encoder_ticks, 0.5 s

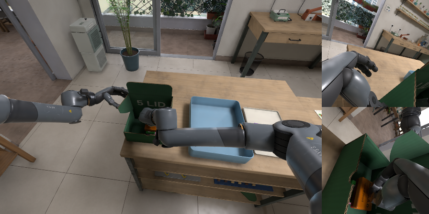R joints 53 37 -83 104 15 -50 32, 541 47 852, 37 -18 -91, 47 88 2, 0, tips 15 39 123, 24 49 123, 6 52 124, -13 52 121. L joints 74 63 -120 81 50 40 105, 627 177 918, -15 -87 -47, -98 18 -1, 75, tips 16 -1 123, 28 -93 125, 6 -93 125, -17 -93 121. Torso joints 685. Base. Head 0 49. Camera 126 0 1437, 66 0 -75, 0 -100 0
2651,2474,1101,3236,2222,1479,2413,0,15,39,123,24,49,123,6,52,124,-13,52,121,2892,2761,679,2965,2617,2507,3237,75,16,-1,123,28,-93,125,6,-93,125,-17,-93,121,685,0,0,2048,2048,2602

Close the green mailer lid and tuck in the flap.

2644,2468,1092,3220,2223,1486,2412,0,15,42,122,24,55,125,6,52,124,-13,51,121,2812,2779,771,3018,2641,2544,3040,76,17,-2,123,28,-90,125,6,-91,125,-17,-90,121,684,0,0,2048,2049,2602
